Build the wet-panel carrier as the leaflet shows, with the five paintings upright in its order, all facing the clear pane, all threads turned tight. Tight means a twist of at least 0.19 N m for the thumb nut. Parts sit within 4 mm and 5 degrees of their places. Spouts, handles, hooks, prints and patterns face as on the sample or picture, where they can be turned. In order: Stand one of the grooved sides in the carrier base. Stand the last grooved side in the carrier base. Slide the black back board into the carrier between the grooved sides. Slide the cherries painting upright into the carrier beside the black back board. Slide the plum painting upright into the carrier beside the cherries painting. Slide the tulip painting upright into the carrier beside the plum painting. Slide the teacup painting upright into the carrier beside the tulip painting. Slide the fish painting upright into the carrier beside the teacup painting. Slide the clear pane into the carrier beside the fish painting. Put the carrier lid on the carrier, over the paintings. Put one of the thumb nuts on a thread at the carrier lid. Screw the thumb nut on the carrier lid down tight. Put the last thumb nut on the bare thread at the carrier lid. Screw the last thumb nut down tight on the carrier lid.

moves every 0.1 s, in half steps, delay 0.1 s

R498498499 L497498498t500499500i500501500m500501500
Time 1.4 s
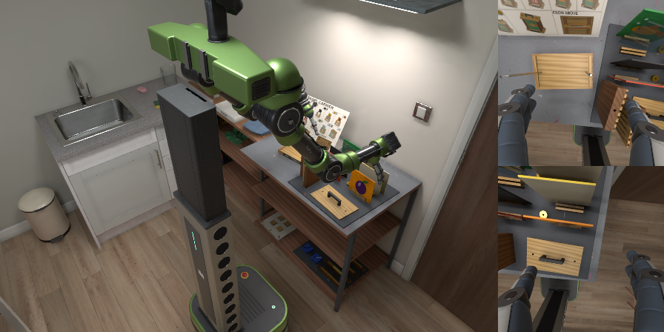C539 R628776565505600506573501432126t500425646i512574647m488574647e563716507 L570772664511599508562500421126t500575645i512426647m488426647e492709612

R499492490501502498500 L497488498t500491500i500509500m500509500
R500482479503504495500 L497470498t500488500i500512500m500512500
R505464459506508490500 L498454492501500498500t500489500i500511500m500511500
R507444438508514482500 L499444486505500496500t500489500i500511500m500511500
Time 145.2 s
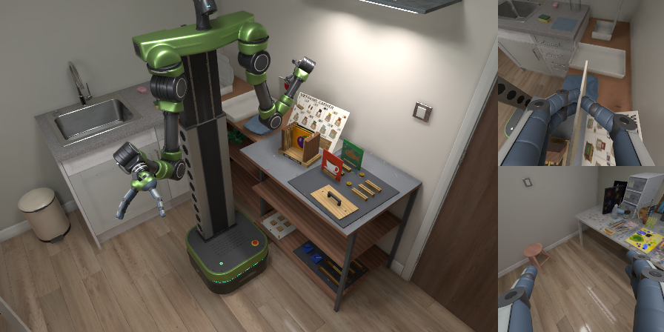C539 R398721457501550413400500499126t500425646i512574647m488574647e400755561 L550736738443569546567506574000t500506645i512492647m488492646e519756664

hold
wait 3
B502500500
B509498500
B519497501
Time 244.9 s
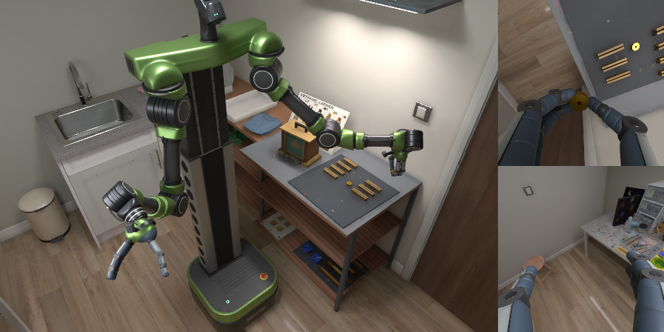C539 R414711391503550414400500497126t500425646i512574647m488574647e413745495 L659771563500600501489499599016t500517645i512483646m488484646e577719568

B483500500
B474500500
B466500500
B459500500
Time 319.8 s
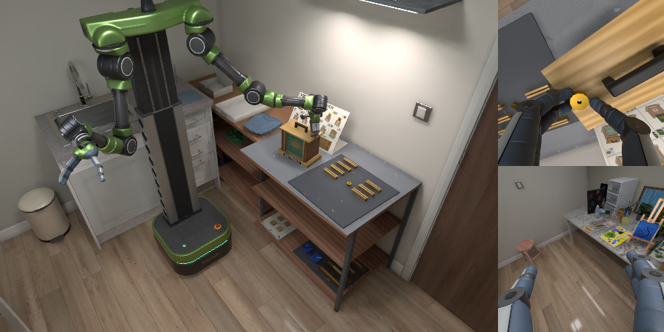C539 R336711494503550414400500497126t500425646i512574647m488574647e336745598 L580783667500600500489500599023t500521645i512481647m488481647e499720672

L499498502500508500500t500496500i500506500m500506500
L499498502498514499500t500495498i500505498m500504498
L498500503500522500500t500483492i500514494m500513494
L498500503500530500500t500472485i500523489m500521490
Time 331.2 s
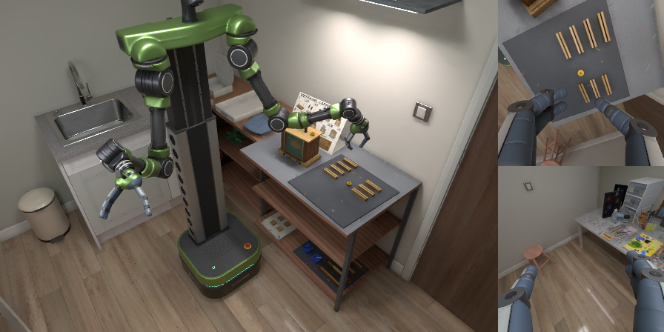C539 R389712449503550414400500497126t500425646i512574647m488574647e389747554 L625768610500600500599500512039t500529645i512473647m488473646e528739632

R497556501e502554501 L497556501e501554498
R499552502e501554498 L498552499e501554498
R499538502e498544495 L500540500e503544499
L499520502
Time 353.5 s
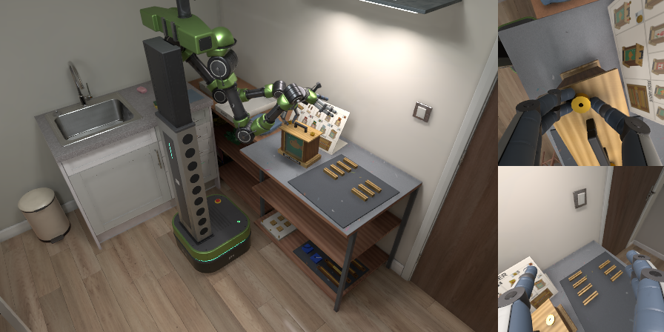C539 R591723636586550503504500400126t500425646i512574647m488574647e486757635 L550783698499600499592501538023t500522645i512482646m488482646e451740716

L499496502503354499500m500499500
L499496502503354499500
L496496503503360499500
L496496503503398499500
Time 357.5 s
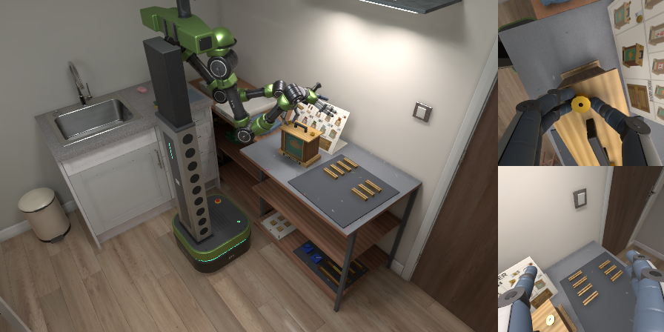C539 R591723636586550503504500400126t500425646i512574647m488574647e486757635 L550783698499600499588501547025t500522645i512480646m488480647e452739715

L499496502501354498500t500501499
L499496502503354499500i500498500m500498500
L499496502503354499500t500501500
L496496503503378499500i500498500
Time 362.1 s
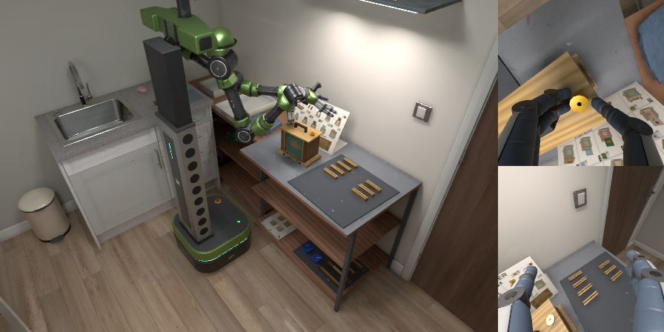C539 R591723636586550503504500400126t500425646i512574647m488574647e486757635 L550783699500600500493500600025t500522645i512479646m488481646e468720708

L497498501500506500500t500496500i500504500m500504500
L497498501500518500500t500496500i500504500m500499500
L497498501500554500500t500496500i500504500
L497500501500594500500t500498499i500502499m500503499
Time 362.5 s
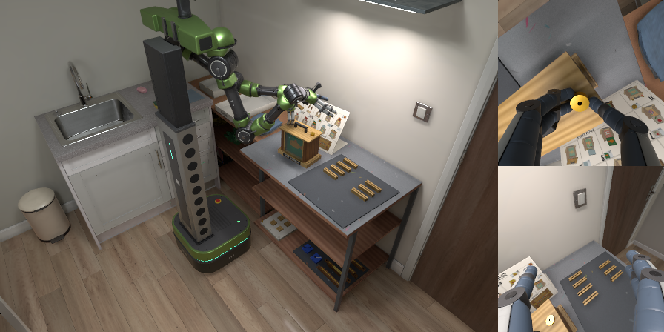C539 R591723636586550503504500400126t500425646i512574647m488574647e486757635 L550783698500600500503500600020t500519645i512482647m488481647e467722708

L496500500500624500500t500491496i500507497m500509497
L496498500501638498500t500485494i500512496m500514496
L497498501501642498500t500482492i500514495m500514495
L497498501499644497500i500512495
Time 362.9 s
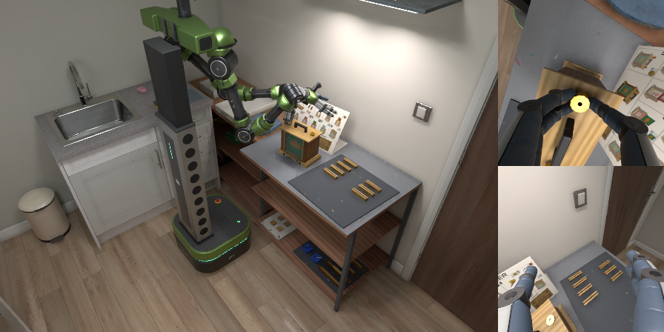C539 R591723636586550503504500400126t500425646i512574647m488574647e486757635 L550783698499600499567501574016t500518645i512485646m488484646e456735712

L496498500499646497500
L496496500500638496500
L497496501500600496500i500511496
L497496501500556496500
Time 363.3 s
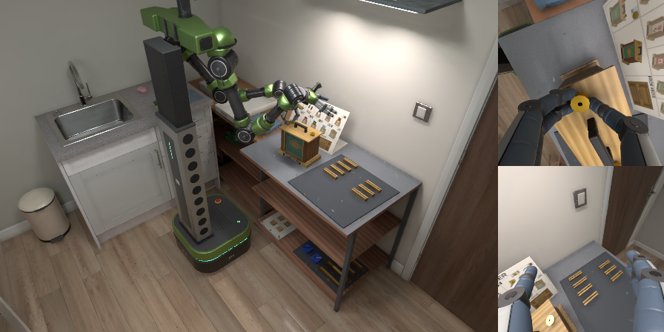C539 R591723636586550503504500400126t500425646i512574647m488574647e486757635 L550783698499600501600501508016t500517644i512485645m488484646e450741718

hold
L497496501498508499500
hold
hold
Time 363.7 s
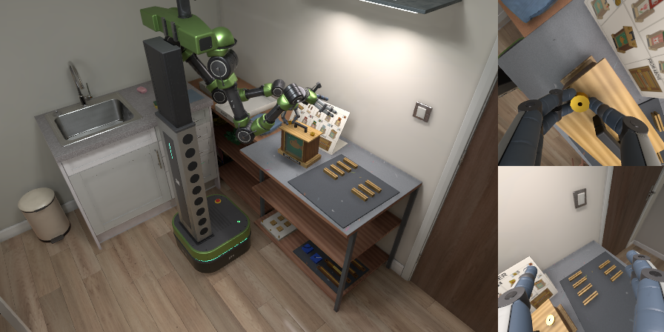C539 R591723636586550503504500400126t500425646i512574647m488574647e486757635 L550783698500600500600500498016t500517644i512485646m488484646e449742718

hold
L497496501500496500500t500491497i500506498m500507498
L497496501500486500500t500500501i500501500m500501500
L495496502500448500500t500502500i500499500m500499500
L495498502500406500500t500503500i500497500m500498500
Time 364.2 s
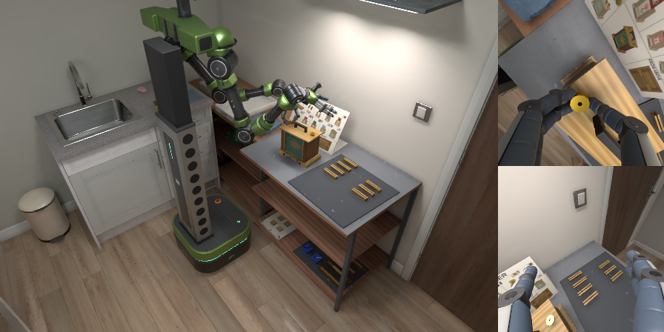C539 R591723636586550503504500400126t500425646i512574647m488574647e486757635 L550783698500600500600500500017t500518645i512484646m488483646e449742718

L496498503500374500500t500503499i500496499m500497499
L497498501501360498500i500496500
L497498501501356498500i500498500
L497496501501354498500i500498500m500497500
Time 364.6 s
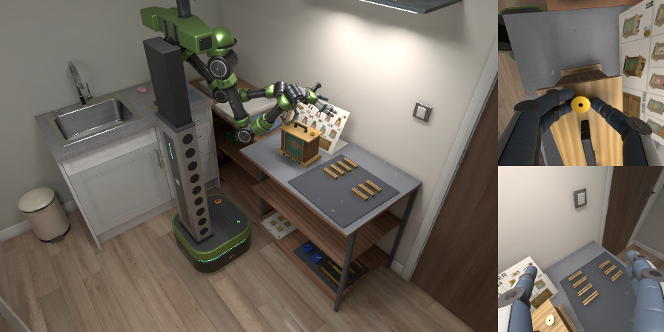C539 R591723636586550503504500400126t500425646i512574647m488574647e486757635 L550783698499600499577501563025t500522644i512480646m488480646e455736712

L499496502503354499500t500501501i500498501m500497501
L499496502503360499500i500497501
L496496503503398499500t500501501
Lt500501500
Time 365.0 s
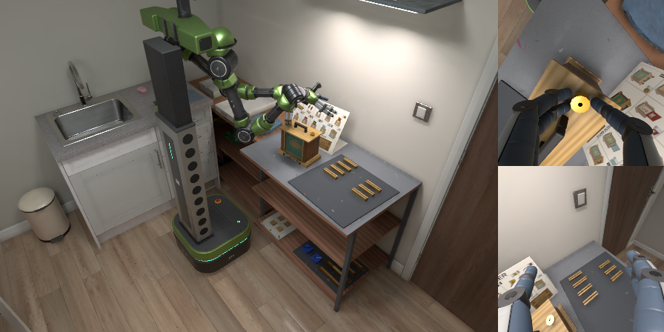C539 R591723636586550503504500400126t500425646i512574647m488574647e486757635 L550783698500600499518501598028t500523645i512478646m488478646e464726709

Lt500501500
hold
hold
hold
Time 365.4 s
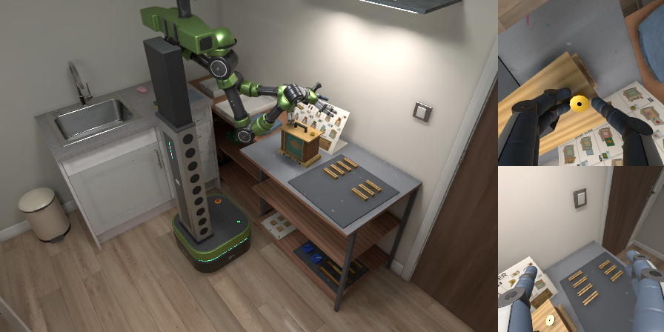C539 R591723636586550503504500400126t500425646i512574647m488574647e486757635 L550783699500600500493500600030t500524645i512477647m488477647e468720708

Lt500495500i500505500m500505500
L498498499500502500500
L497498501500506500500i500505500m500505500
L497498501500516500500t500495500i500505500m500505500
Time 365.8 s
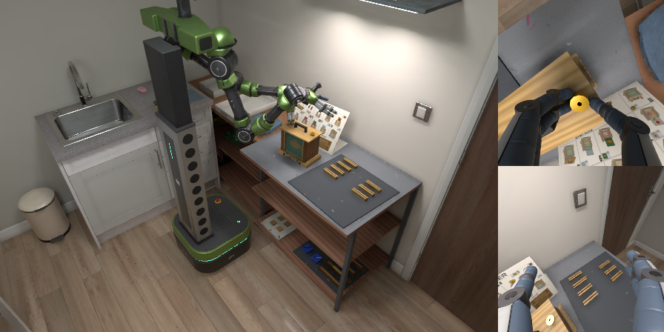C539 R591723636586550503504500400126t500425646i512574647m488574647e486757635 L550783698500600500494500600021t500520645i512481647m488481647e468720708

L497498501500554500500i500505500m500505500
L497498501500594500500t500498499i500503499m500503499
L497498501500624500500t500491496i500508497m500507497
L497498501501638498500t500483493i500512495m500512495
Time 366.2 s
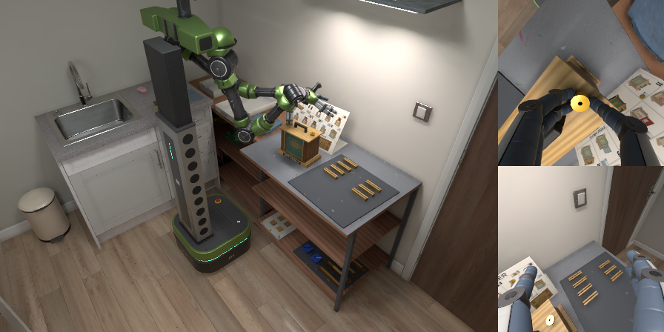C539 R591723636586550503504500400126t500425646i512574647m488574647e486757635 L550783698499600499534501594018t500519645i512484647m488483647e462729709

L497498501501644498500t500481491i500514494m500514494
L497496501501644498500t500481492
L496496500499646497500m500514495
L496496500500638496500
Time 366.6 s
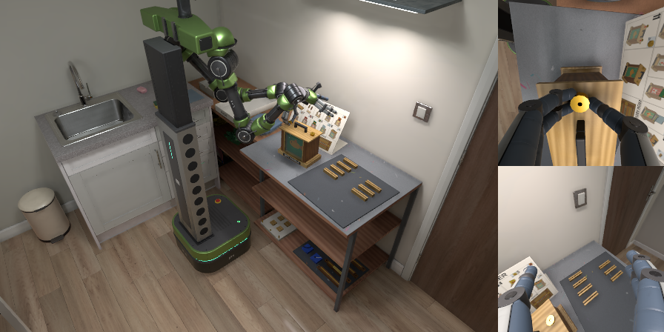C539 R591723636586550503504500400126t500425646i512574647m488574647e486757635 L550783698498600500591502541016t500517645i512485646m488484646e452739715

L497496501498600495500i500513495
hold
L497494501499522497500
hold
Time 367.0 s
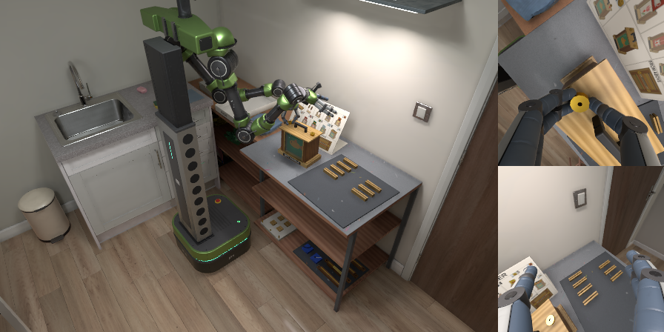C539 R591723636586550503504500400126t500425646i512574647m488574647e486757635 L550783698500600500600500499016t500517645i512485646m488484646e449742718

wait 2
Lt500488496i500509497m500510497
hold
Lt500491497i500507498m500507498
L497496501500496500500t500496499i500503499m500503499
L496496503500486500500t500500499i500499500m500499500
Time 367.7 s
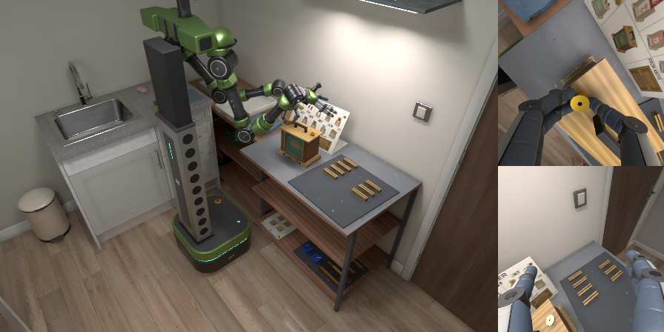C539 R591723636586550503504500400126t500425646i512574647m488574647e486757635 L550783698500600500600500499017t500518645i512484646m488484647e449742718

L495498502500450500500t500502500i500498500m500498500
L495498502500408500500t500503499i500497499m500497499
L495498502500376500500t500503500i500496500m500497500
L497498501500360500500t500503500m500497500
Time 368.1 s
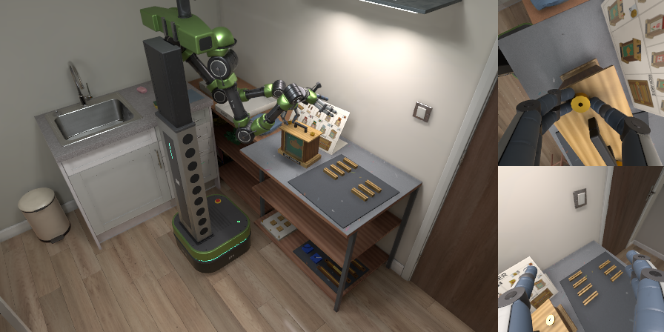C539 R591723636586550503504500400126t500425646i512574647m488574647e486757635 L550783698499600500596501529023t500521645i512482646m488481646e450741717

L499498502501354498500i500498500m500498500
L500496500501354498500i500498500m500498500
L499496502503354499500i500498500m500498500
L496496503503362499500
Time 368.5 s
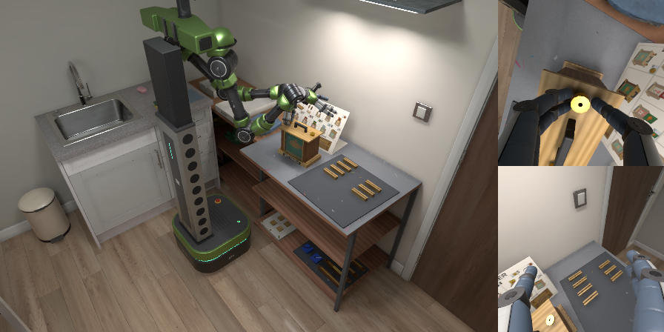C539 R591723636586550503504500400126t500425646i512574647m488574647e486757635 L550783698500600498537502593028t500523645i512478646m488478647e461730710

L496496503503398499500
L494496503503442499500i500499500
L495496502
hold
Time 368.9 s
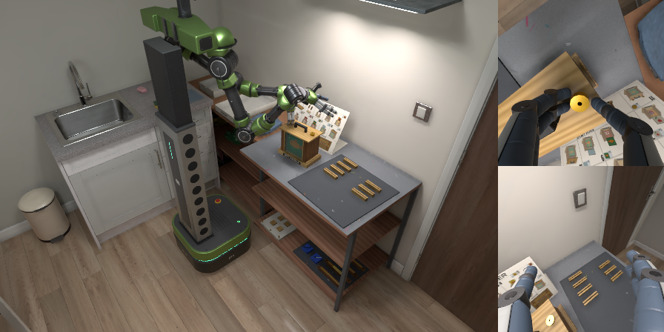C539 R591723636586550503504500400126t500425646i512574647m488574647e486757635 L550783699500600500493500600029t500523645i512477646m488477647e468721708

Lt500501500
hold
Lt500496500i500505500m500505500
L497498501500502500500
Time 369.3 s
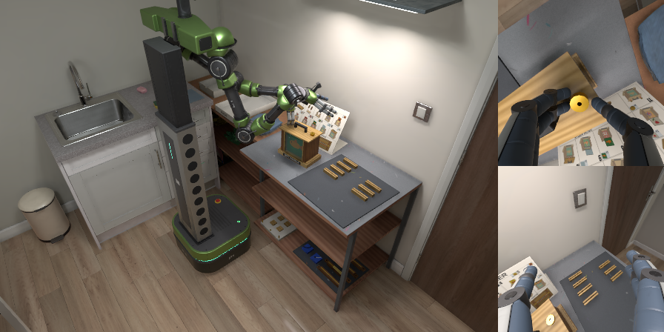C539 R591723636586550503504500400126t500425646i512574647m488574647e486757635 L550783698500600500493500600028t500523645i512478646m488478647e468720708

L497498501500504500500m500505500
L497498501500508500500t500496501i500505500m500505500
L497498501500534500500t500496501i500505500m500505500
L497498501500574500500t500499500i500501500m500501500
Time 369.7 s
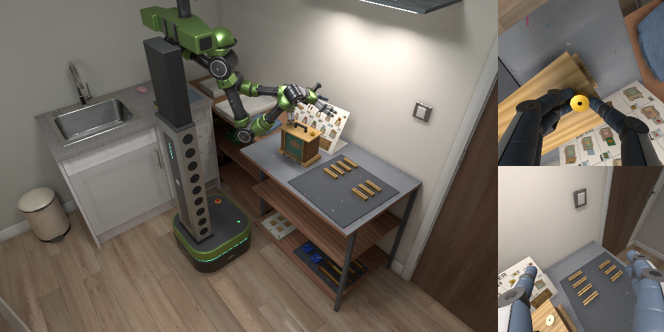C539 R591723636586550503504500400126t500425646i512574647m488574647e486757635 L550783698500600500498500600019t500519646i512482647m488483647e468721708

L497500501500612500500t500494497i500505498m500505498
L497500501500634500500t500487494i500510496m500511496
L497498501501642498500t500481491i500514494m500515494
L497498501501644498500t500482492
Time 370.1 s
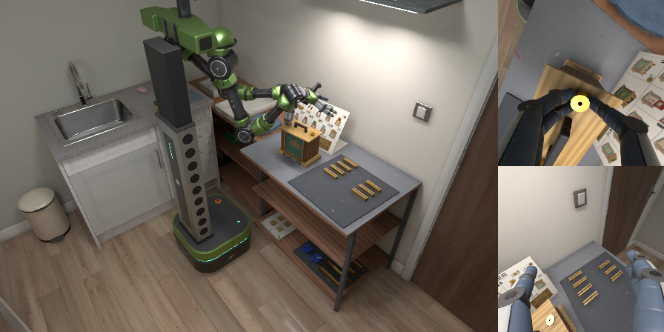C539 R591723636586550503504500400126t500425646i512574647m488574647e486757635 L550783698499600499560501580016t500517645i512484646m488484646e458733711

L496496500499644497500i500513495
L496496500499644497500
L497496501500620496500
L497496501500578496500
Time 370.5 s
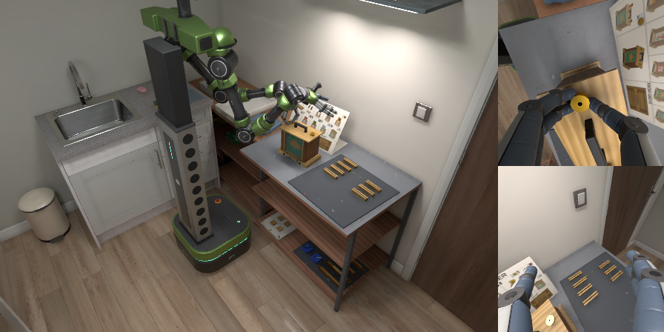C539 R591723636586550503504500400126t500425646i512574647m488574647e486757635 L550783698499600500599501515016t500517644i512485646m488485646e450741717

hold
hold
L497496501498504499500
hold
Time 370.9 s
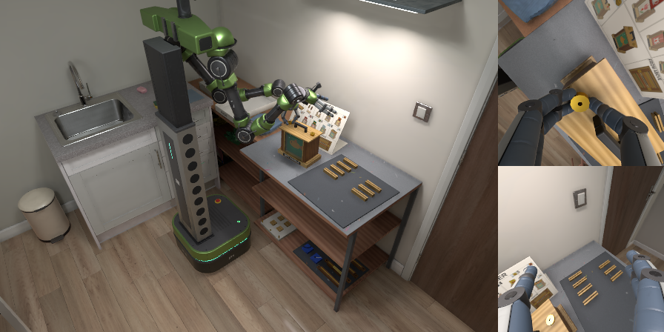C539 R591723636586550503504500400126t500425646i512574647m488574647e486757635 L550783698500600501600500499016t500517644i512485646m488485646e449742718

hold
L496496503500496500500t500487495i500510497m500510496
L496496503500486500500t500495499i500503499m500504499
L496496503500448500500t500501500i500499500m500499500
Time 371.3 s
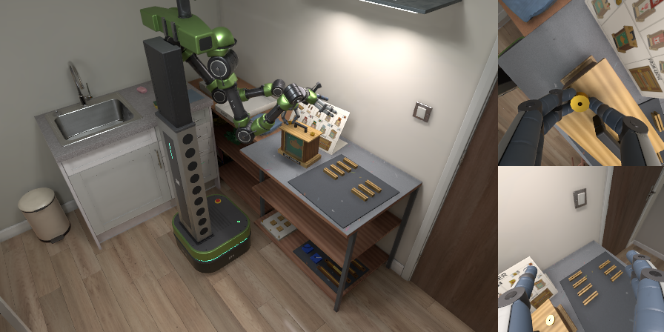C539 R591723636586550503504500400126t500425646i512574647m488574647e486757635 L550783698500600500600500501017t500518645i512484646m488484646e449742718

L496496503500408500500t500502500i500498500m500498500
L496498503500376500500t500503500i500497500m500497500
L497498501500360500500t500503500i500496500m500497500
L497498501501354498500
